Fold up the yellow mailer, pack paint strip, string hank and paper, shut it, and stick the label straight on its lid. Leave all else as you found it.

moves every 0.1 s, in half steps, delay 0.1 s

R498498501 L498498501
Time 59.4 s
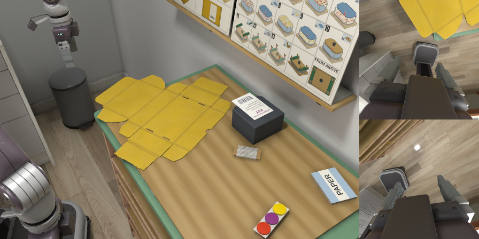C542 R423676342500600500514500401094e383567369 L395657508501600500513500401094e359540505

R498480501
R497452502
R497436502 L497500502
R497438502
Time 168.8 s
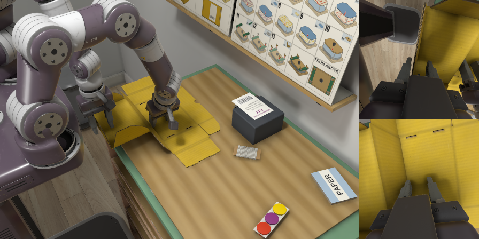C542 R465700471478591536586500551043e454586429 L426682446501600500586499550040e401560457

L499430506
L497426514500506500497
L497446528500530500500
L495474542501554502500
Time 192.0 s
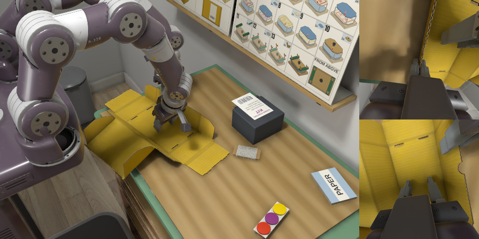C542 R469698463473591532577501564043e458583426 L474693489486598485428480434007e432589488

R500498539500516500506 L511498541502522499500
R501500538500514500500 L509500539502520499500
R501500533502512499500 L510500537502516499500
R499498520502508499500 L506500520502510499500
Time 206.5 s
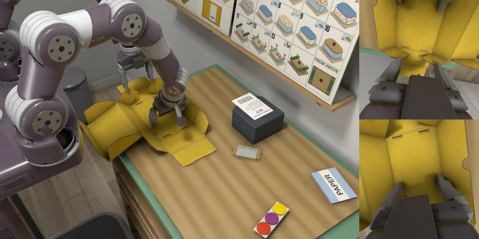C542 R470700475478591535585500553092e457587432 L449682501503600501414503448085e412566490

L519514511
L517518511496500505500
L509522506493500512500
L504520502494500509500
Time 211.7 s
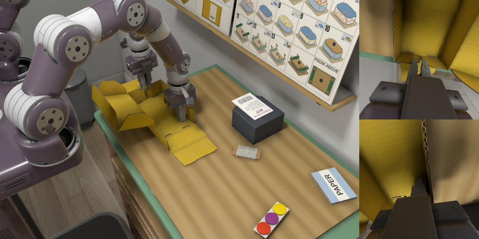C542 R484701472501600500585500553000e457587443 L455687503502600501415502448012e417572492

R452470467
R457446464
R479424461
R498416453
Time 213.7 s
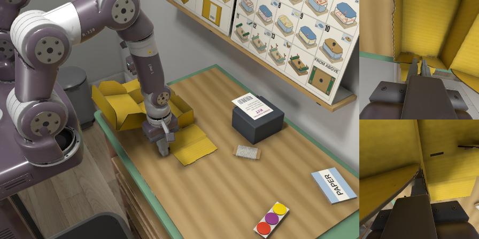C542 R472701436500600500585500553000e457576426 L455687503502600501415502448012e417572492

R522488550
R514482560
R502484568
R491490569
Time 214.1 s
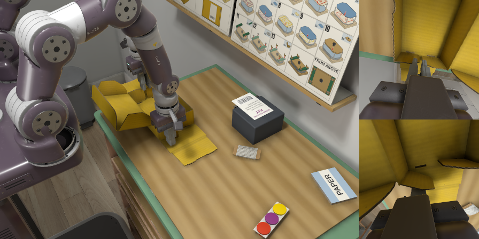C542 R476699446500600500585500553000e456576430 L455687503502600501415502448012e417572492

R475502563
R462512552
R459516532
R462516516
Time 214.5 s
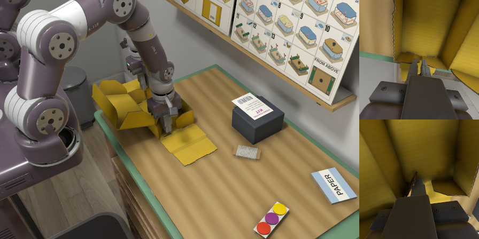C542 R471699459501600499585500553000e451578437 L455687503502600501415502448012e417572492

R474510505
hold
hold
R504500502
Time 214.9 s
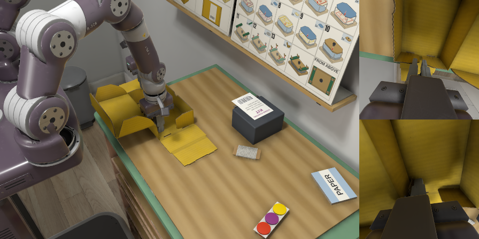C542 R466701462500600500585500553000e449580440 L455687503502600501415502448012e417572492

R522498514
R541492525
R550472524
R547454517500504500510
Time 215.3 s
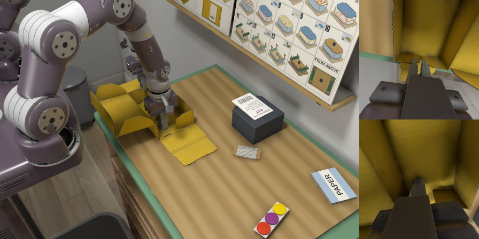C542 R471701464500600500585500553000e451581440 L455687503502600501415502448012e417572492

R530460509500518500507
R512480499496532501508
R504490495496536501500
R504490495496536501500
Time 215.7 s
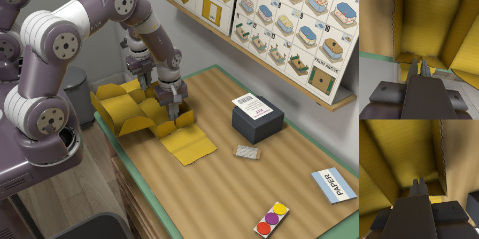C542 R478693466500600499591501541009e452578439 L455687503502600501415502448012e417572492

R503488493496536501503
R502490492496538501507
R501490490494538502500
R501490490494536502503
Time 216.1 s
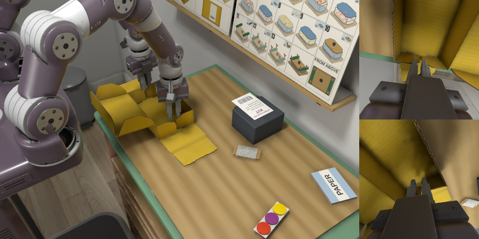C542 R479691465499600496599502514016e453577438 L455687503502600501415502448012e417572492

R501490490496536501500
R501490487496538501504
R501490487494538502500
R502488489494536502504
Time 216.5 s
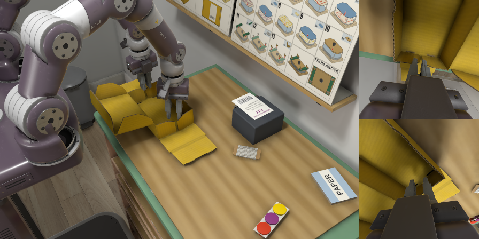C542 R479689463496600493599503486023e453576437 L455687503502600501415502448012e417572492

R502490492496536501500
R502490492496538501504
R502490492497538502500
R502490492497536502504
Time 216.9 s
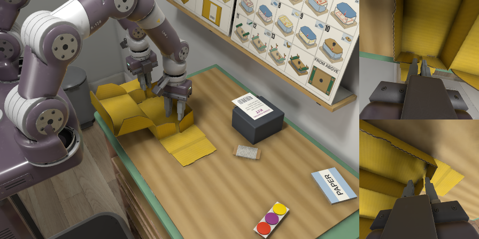C542 R480687461493599491591502459030e454575436 L455687503502600501415502448012e417572492

R500490493496536501500
R500490493494536502504
R502490492494536502500
R503490493496536501503
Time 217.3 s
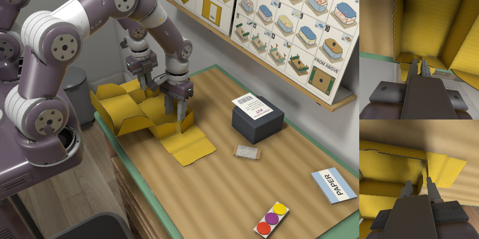C542 R480685459490599490576502435038e455574434 L455687503502600501415502448012e417572492

R501488494496538501500
R501490494497534502500
R499494496498520501500
hold
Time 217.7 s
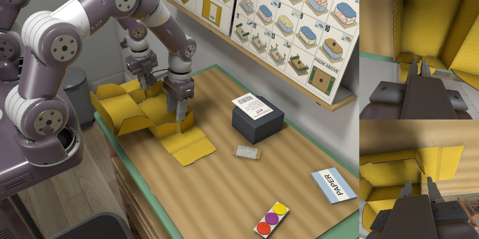C542 R481683458486599491555500417041e456573433 L455687503502600501415502448012e417572492

hold
R497530499500500500500
R494558499
R494568499
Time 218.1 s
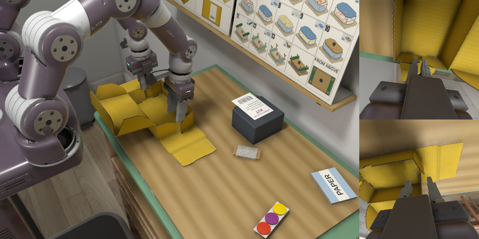C542 R480685457486599491553500415041e456575433 L455687503502600501415502448012e417572492

R494562499
R496544498500502500500
R498524501
R498516501
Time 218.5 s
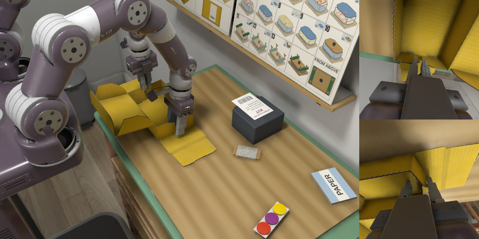C542 R480698457485598491552500415041e460583437 L455687503502600501415502448012e417572492

R498514501
R500508500
R500504500500500500479
hold
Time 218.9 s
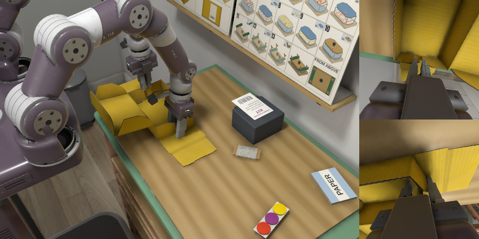C542 R479701457485599491552500414041e461585437 L455687503502600501415502448012e417572492

hold
hold
R499504503500498500479
hold
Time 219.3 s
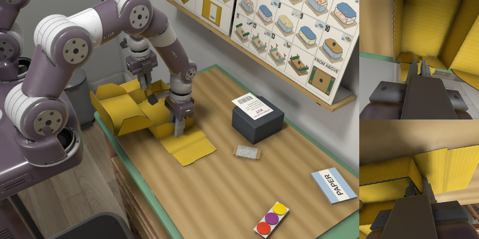C542 R480701457485598491552499414021e461585437 L455687503502600501415502448012e417572492

R497504502500500500500
hold
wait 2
L494510499
L494490499
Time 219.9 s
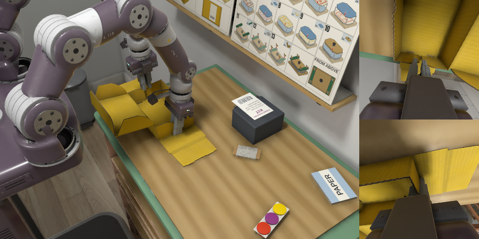C542 R480701457486599490552499415007e461585437 L455687503502600501415502448012e417572492

R498506501 L494468499
R498510501 L498460501498488501500
R498516501 L498466501497472502500
L498480504496466505500
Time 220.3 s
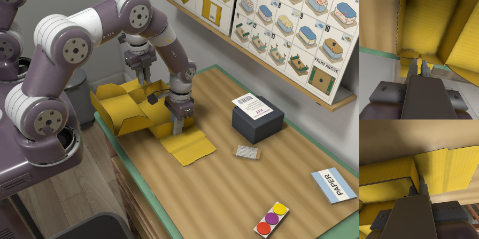C542 R480701457486599490552499415007e461586437 L454681503501600500420500439013e414568491

L498488511496464505500
L491494526495462503503
L485498539494462502497
L481500544496462501500
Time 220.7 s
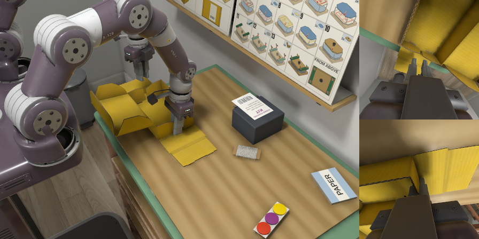C542 R480701457486599491552499415007e461585437 L453679507499600496438496422016e413567493

L481500544496464501500
L481500544496464501500
L484500544494462502500
L484500544495464503500
